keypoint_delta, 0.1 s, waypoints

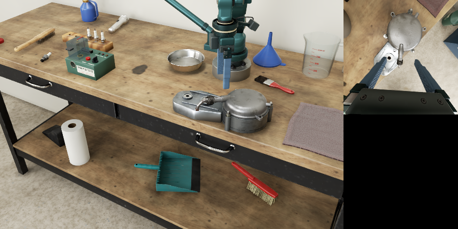R 138 537 943, 2 100 -2, 8 -2 -100, 80. Camera 694, -2 58 82, 100 3 0

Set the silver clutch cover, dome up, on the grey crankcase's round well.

R499488500501500501501501501
